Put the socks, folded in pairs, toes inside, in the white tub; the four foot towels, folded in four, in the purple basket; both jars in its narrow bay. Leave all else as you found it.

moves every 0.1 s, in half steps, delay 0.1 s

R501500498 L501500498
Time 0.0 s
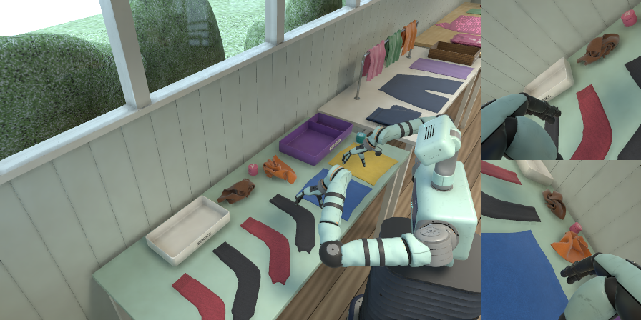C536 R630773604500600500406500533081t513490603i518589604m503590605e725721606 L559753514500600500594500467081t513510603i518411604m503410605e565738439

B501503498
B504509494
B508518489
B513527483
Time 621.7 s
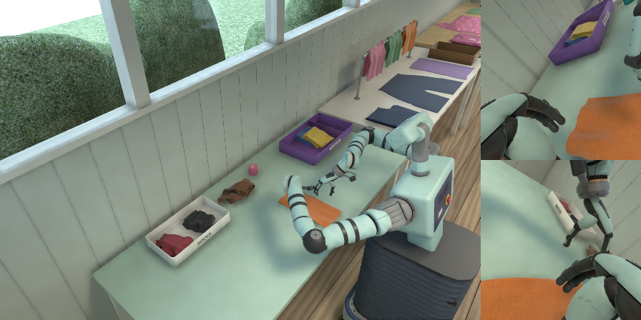C536 R586787567491599486400491502054t513506604i518573605m504573605e654752636 L549787568512599511518509402055t513495605i518427605m503427605e557756468

R496506526496528501500 L522506490501472496500
R496508526496528501500 L525506491503470495500
R496510524496528501500 L527510491503472495500
R494512524496528501500 L529512490501472496500
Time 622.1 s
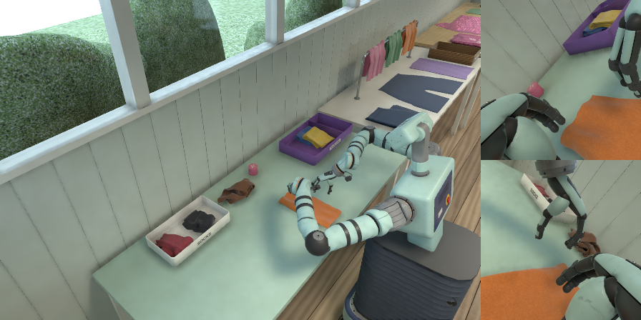C536 R585788573487598485403491524054t513506604i518573605m504573605e655752636 L553788566513598516539509409055t513495605i518427605m503427605e558754464

R494512524495528503500 L530512494501472496500
R494514524495530503500 L532514496503472495500
R492516525497530503500 L534516495503472495500
R492514523497526503500 L531514494503474495500
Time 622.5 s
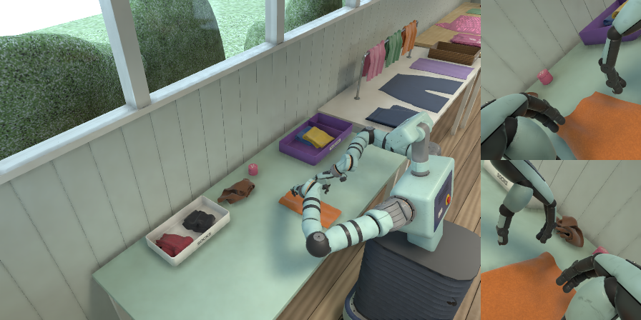C536 R583791578483597484410491542054t513506604i518573605m504573605e655753636 L559791564512597519556509418055t513495605i518427605m503427605e559755463

R495508514498516501500 L520508497501484498500
hold
L502500499
L502500499500500500500
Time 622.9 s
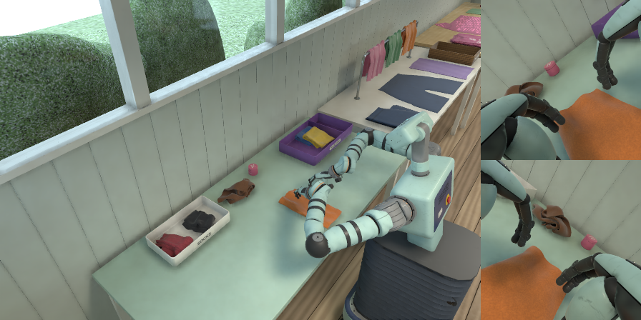C536 R581793582480597485418492556054t513506604i518573605m504573605e654754635 L564793564512597523568509428055t513495605i518427605m503427605e558756464

L502500499
R502504499 L502504499
R501518498 L505518497
R500534494 L507532496
R500540492 L507540496
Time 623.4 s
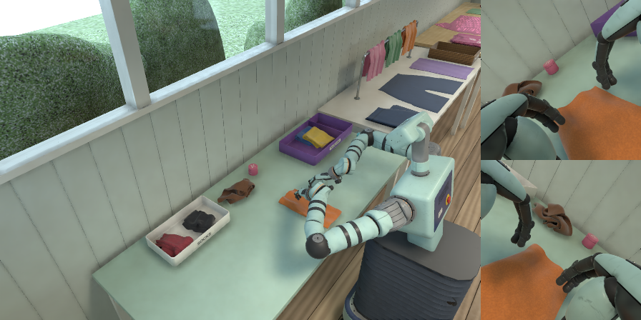C536 R581795582480597485418492556054t513506604i518573605m504573605e654755635 L564795564512597523568509428055t513495605i518427605m503427605e559758464

R500540492 L507542494
R500540494 L509540494
R500538494 L509538494
R501530496 L505530497
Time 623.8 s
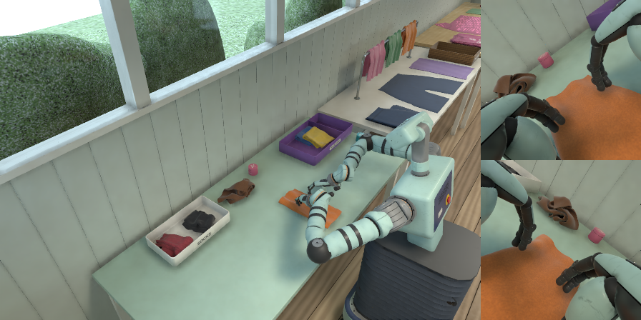C536 R581805580480597485418492556054t513506604i518573605m504573605e654761634 L565805562512597523568509428055t513495605i518427605m503427605e560763463

R501522498 L502522499
R502518499 L502518499
R502518499 L502518499
R502518499 L502518499
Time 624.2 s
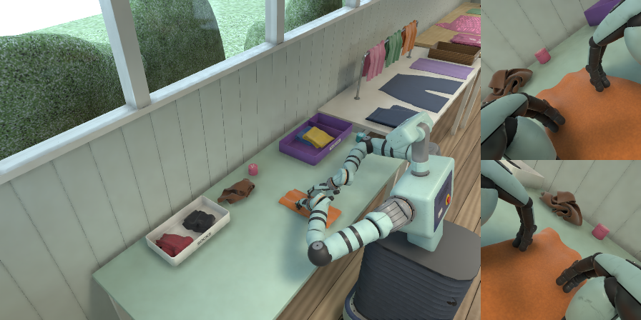C536 R580810580480597485418492556054t513506604i518573605m504573605e654765633 L566810562512597523568509428055t513495605i518427605m503427605e561767462

R502516499 L502516499
R502512499 L502512499
hold
hold
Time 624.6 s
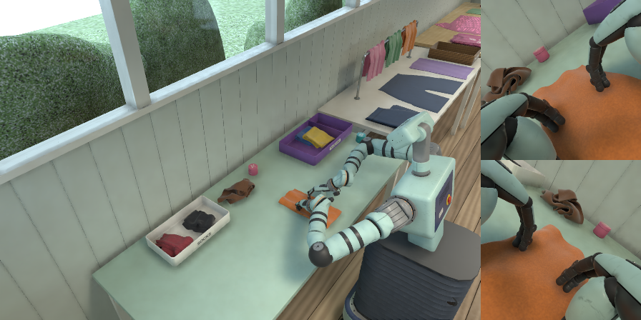C536 R581812580480597484418492556054t513507604i518573605m504573605e655767632 L566811562512597522568509427055t513494605i518427605m503427605e561768462

Rt499502500i500498500m500498500 Lt500498500i500503501m500503500
Rt500508500i500495500 Lt500493500i500506501
Rt500515499i500491499m500495499 Lt501486499i500511500m500505499
Rt500521498i500488499m500493499 Lt501479498i500514499m500507499
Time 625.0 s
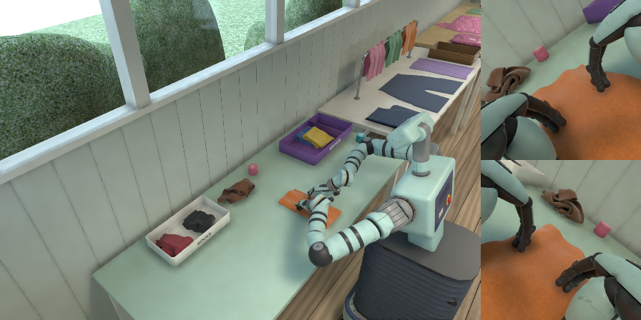C536 R581812580480597484418492556051t514508604i518569605m504572605e655767632 L566812562512597522568508427051t513493604i518431606m503428605e561768462

Rt500520497i500489499m500492499 Lt501479497i500512498m500508499
Rt499513498m500493499 Li500509499m500508500
R500506500t499505500m500494500 Lt499494499i500504499m500506500
Rt499498501i500500501m500497500 Lt499501501i499500500m500504500
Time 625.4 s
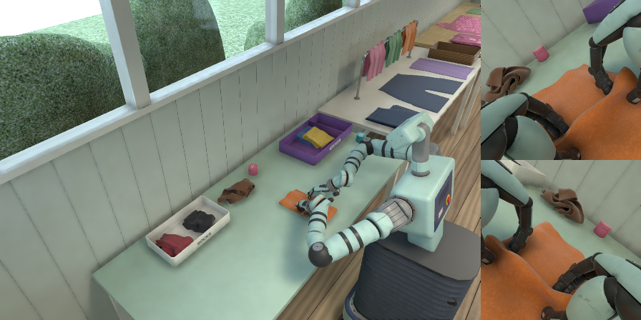C536 R580812580480597485418492556022t514527602i518558604m504565604e655767632 L565812562512597523568509427021t515473602i518444604m504435604e561768462

Rt499491502i500504501m500500501 Lt498509502i500494501m500500501
Rt498487502i500507501m500501501 Lt498513502i500491501m500498501
Rt498486502i500507500m499502501 Lt498514502i500492501
Rt498486501i500506500 Lt498514502i500494501
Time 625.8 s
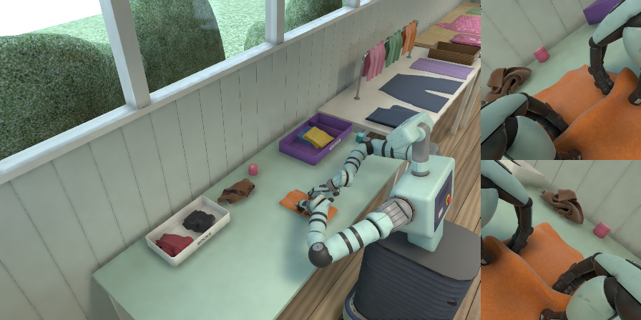C536 R580812580479597485418491556028t514523603i518562605m504564604e655767632 L566812562511597523568509428028t514478603i518438605m504436605e561769462

Rt498486501i500503500m499502501 Lt498513501i500498500
Rt497486501i500501500 Lt498513501m499498501
Rt497487501i500499500 Lt497513501
Lt497512501m499498501
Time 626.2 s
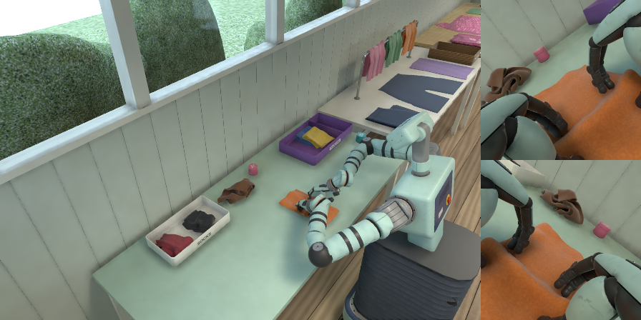C536 R580812580479597485418491556038t514515604i518566605m503565605e655767632 L566812562511597523568509428037t514484604i518435605m503435605e561768462

Rt498496500i500497500m500498500 Lt498505500i500502500m500501500
Rt499503500m500499500 Lt499494500i500504500m500502500
Rt499512498i500493499m500496499 Lt500486498i500508499m500505499
Rt500519496i500490498m500494498 Lt500480496i500511498m500507498
Rt500519496i500489498m500493499 Lt500481495i500510497m500507498
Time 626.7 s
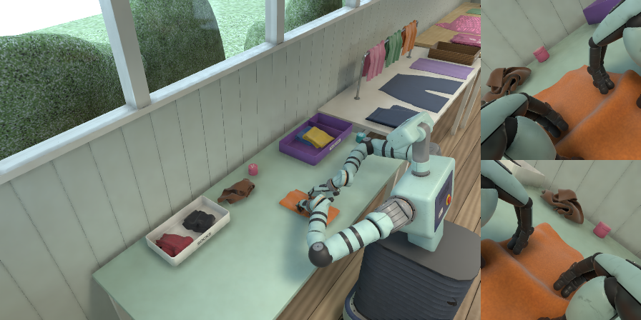C536 R581812580480597484418492556035t514516604i518563605m503564605e655767632 L566812562512597523568509428033t514483604i517439605m503436605e561768462

Rt500514496i500491498m500493499 Lt500487496i500509498m500507499
Rt500508498m500494500 Lt499496499i500504500m500505500
Rt499502501i500497500 Lt499501501i500501501
Rt499498502i500499501m500497501 Lt499503502i500500501m500503501
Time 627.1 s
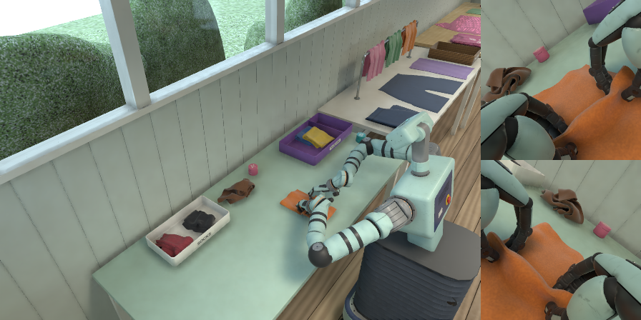C536 R580812580479597485418491556012t514532601i518554604m503558604e655767632 L565812562511597523568509428013t514469601i518446604m504441604e561769462

hold
Rt499497501m500497500 Lt499504501i500499500m500502500
Rt499499501i500498500m500496500 L502508499t499505502i500498501m500499501
Rt499503499i499495499m500495499 Lt499498500i500503500m500502500
Rm500495499 Lt500491497i500508498m500504499
Rt499502499i500497499 Lt500486495i500512496m500506498
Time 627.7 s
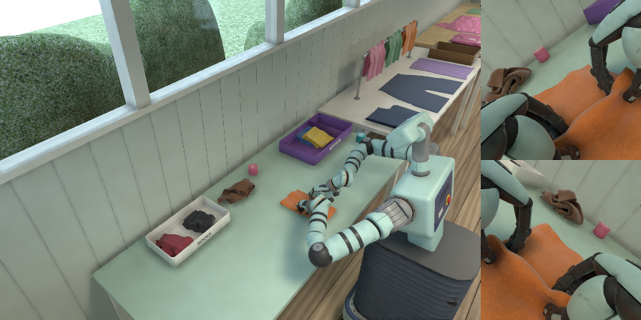C536 R580812580479597485418491556012t514531603i518554605m504557605e655767632 L565812562511597523568509428017t514472603i518444605m504441605e561769462

R502508499t500502500i500497499
Rt500508498i500493498m500494499 Lt500488496
Rt500512496i499491497m500493498
hold
Rt500511496m500493498 Lm500506499
Ri500491497
hold
Rt500511496 Lt500488496
hold
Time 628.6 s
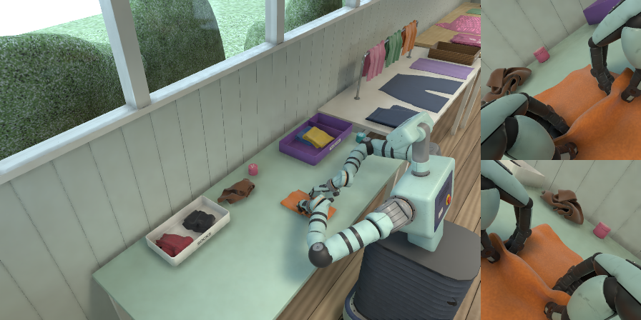C536 R580812580479597485418491556008t514532602i518552604m504555604e655767632 L566812562511597523568509428010t514468603i518448604m504443604e561769462

Li499509497
hold
Li499510497
hold
R502506499 Lm500506499
R502498499 L502500499
R502488499t500511496m500493499 L502490499
R502478499i499491497 L502480499t501488495
R502472499t500512495i499490497m500494498 L501470498t501488495i499511497m500505499
